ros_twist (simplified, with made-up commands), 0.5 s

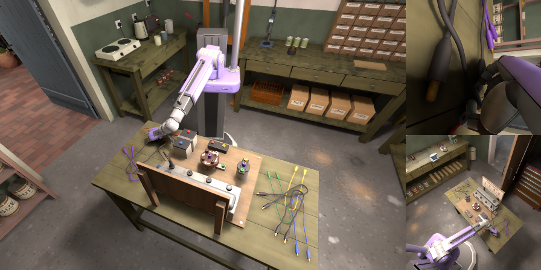R 495 -337 841, -50 -28 -82, 48 -88 1, 0, tips 18 34 105, 18 62 105, 6 36 87, -8 32 79, -18 32 71. Base. Camera 1309 93 1762, -69 -9 -72, -10 99 -2

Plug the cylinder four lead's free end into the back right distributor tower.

twist: {linear: {x: -0.001, y: 0.001, z: 0.003}, angular: {x: 0.00, y: 0.00, z: 0.00}}
gripper: {position: 0.000}
thumb: {thumb_x: 0.002, thumb_y: 0.008, thumb_z: -0.007}
index: {index_x: 0.002, index_y: -0.007, index_z: -0.004}
middle: {middle_x: 0.000, middle_y: -0.005, middle_z: -0.013}
ring: {ring_x: 0.000, ring_y: -0.003, ring_z: -0.012}
little: {little_x: 0.004, little_y: -0.003, little_z: -0.013}
cmd_vel: {linear: {x: 0.000, y: 0.000}, angular: {z: 0.000}}
